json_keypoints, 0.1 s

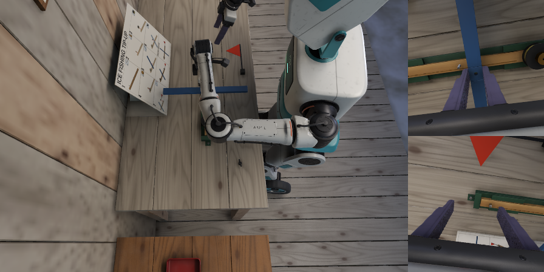R 438 -299 123, 34 5 -94, -15 99 0, 89. L 455 -16 81, 0 0 -100, -16 99 0, 27. Base. Camera 327 610 1074, 9 -37 -92, -99 -15 -4
{"right": {"points": [397.4, -305.3, 236.2, 446.2, -353.3, 123.5, 429.4, -245.4, 123.2]}, "left": {"points": [454.9, -16.2, 200.7, 451.6, 7.0, 80.6, 459.0, -39.6, 80.7]}, "base": [0.0, 0.0, 0.000]}

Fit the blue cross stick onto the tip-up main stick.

{"right": {"points": [397.3, -305.3, 236.2, 446.1, -353.2, 123.5, 429.4, -245.3, 123.2]}, "left": {"points": [455.2, -20.1, 200.3, 453.9, -9.7, 80.3, 457.2, -30.6, 80.3]}, "base": [-0.1, 0.0, 0.000]}
